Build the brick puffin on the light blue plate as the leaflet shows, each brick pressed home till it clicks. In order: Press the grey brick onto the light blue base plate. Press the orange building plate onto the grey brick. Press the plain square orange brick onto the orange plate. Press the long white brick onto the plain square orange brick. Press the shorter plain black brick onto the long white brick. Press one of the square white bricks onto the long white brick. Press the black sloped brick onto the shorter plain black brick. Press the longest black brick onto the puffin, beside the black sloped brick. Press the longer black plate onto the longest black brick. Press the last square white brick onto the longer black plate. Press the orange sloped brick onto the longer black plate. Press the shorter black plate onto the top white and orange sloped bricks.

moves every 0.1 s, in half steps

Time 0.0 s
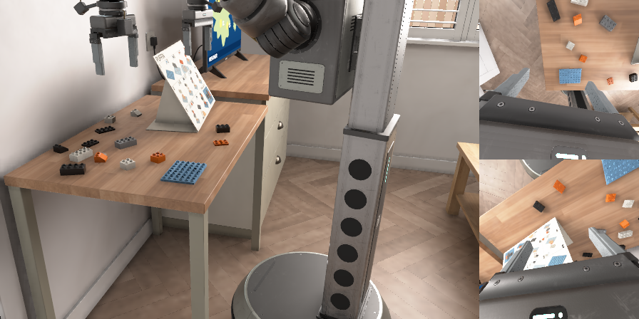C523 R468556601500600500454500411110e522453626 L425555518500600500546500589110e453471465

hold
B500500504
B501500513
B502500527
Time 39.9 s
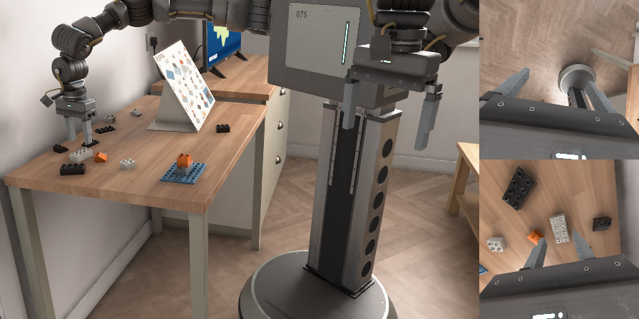C523 R383616549500600500409500541051e423519588 L555555405500600500431500573110e616471414

R498524500
R500510500
hold
R500502500
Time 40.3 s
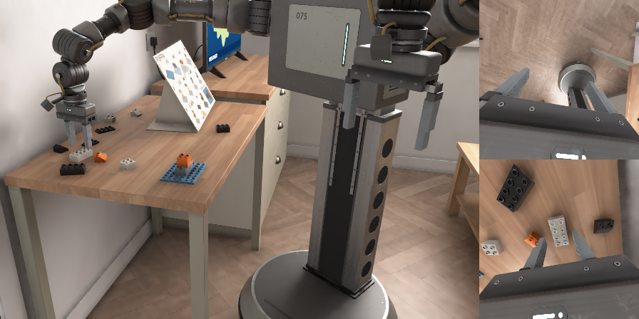C523 R382618549500600500409500541051e423522587 L555554405500600500431500573110e616471415

hold
hold
R498510498
R498520500
R498530500e499528494
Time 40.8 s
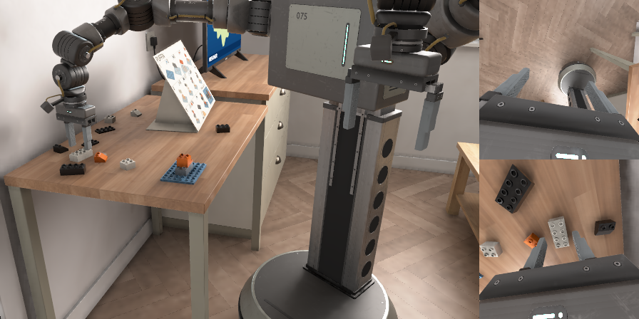C523 R382620549500600500409500541051e423523587 L556554405500600500431500573110e616471415

R498530500500500500494e498530496
R500528500
R500520500
R500510500
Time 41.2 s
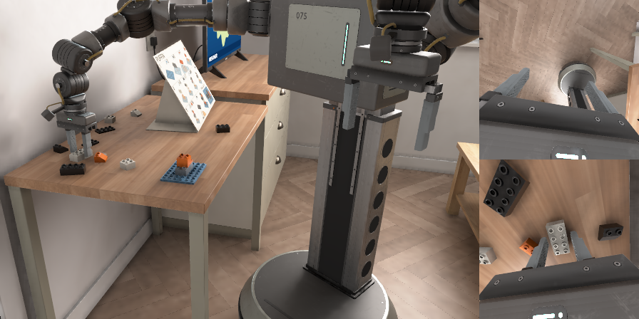C523 R382625549500600500409500541045e423528586 L555555405500600500431500573110e616471415

R500506500
hold
hold
hold
R500500500500500500460
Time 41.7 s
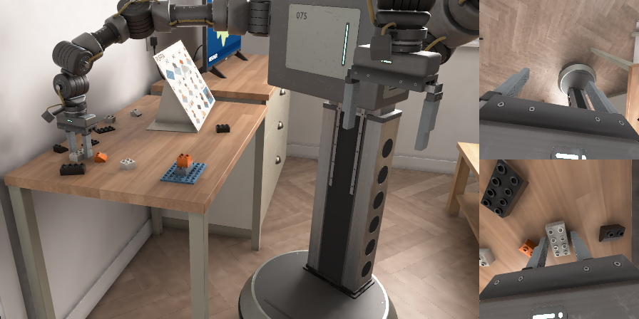C523 R382626549500600500409500541045e423528585 L555554405500600500431500573110e616471415

R500500500500500500460
R500500500500500500460
R500500500500500500465
hold
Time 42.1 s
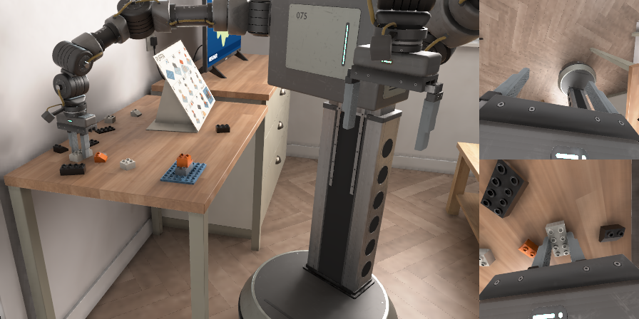C523 R382626549500600500409500541031e423528585 L555554405500600500431500573110e616471415

hold
hold
R502502500
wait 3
R500490502
R500476500
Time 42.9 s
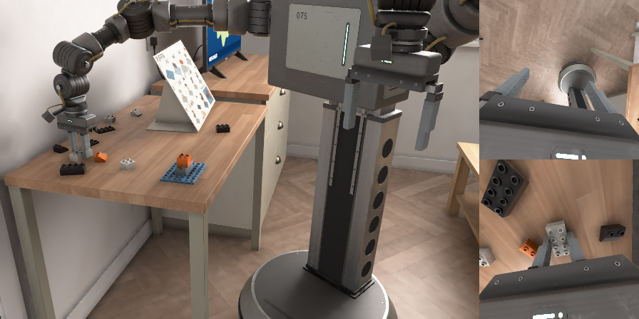C523 R382626549500600500409500541031e423528586 L555554405500600500431500573110e616471415

R500448500
R506426499
R525412493500498500500
R550416486500496498500
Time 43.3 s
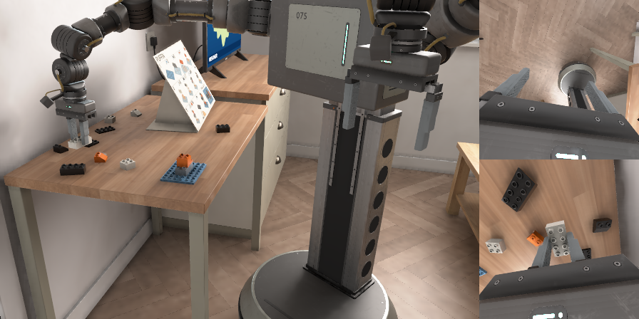C523 R384614549499600500409500541031e423520589 L555554405500600500431500573110e616471415

R579430475500494498500
R600446471500492500500
R615462467500490500500e505472523
R619470465500490498500e505466505
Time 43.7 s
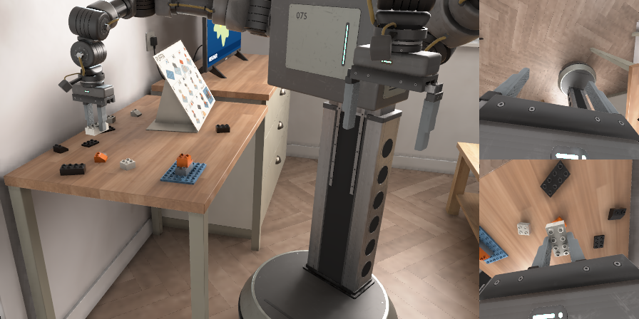C523 R401602544499600500407499536031e425513596 L555554405500600500431500573110e616471415

R621476464500490498500e505466491
R623482464500490498500e504472482
R623486466500492498500e501484472
R623490464500492498500
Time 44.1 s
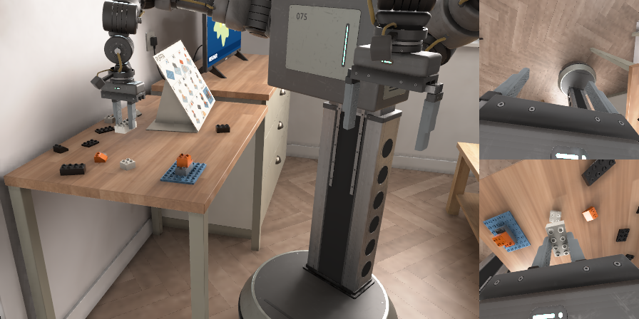C523 R424598537499600500405499530031e425508594 L555554405500600500431500573110e616472415

R623494464500490498500
R621500464500490498500
R623508464500490498500
R617518465500492498500e506498410
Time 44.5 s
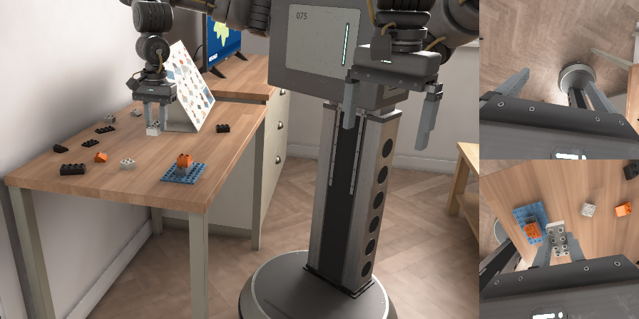C523 R447598530499600500403499524031e425507582 L555554405500600500431500573110e616471415

R600534471500492498500
R575548478
R544552487
R521544494500498500500
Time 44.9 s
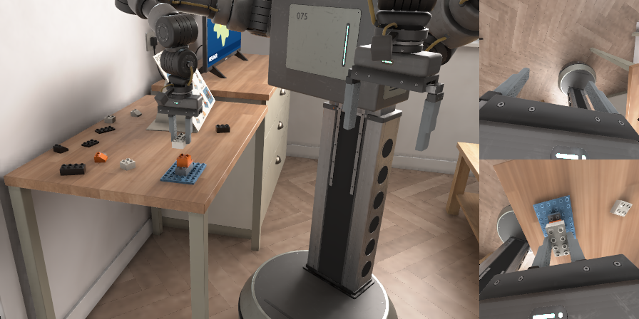C523 R462606525500600500402500520031e427511567 L556555405500600500431500573110e616471415

R506530499
R500518500
R500508500
hold
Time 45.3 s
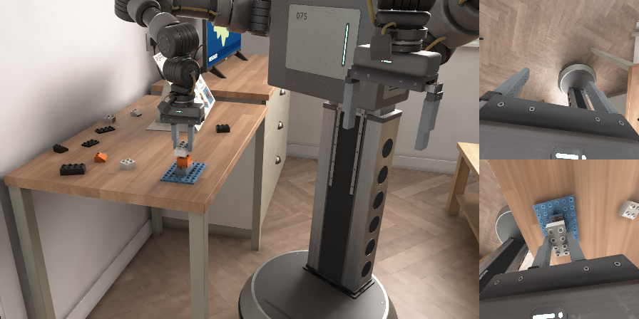C523 R463610525500600500402499520031e426515565 L555554405500600500431500573110e616471415

hold
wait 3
R500504500
R498508500
R498510500
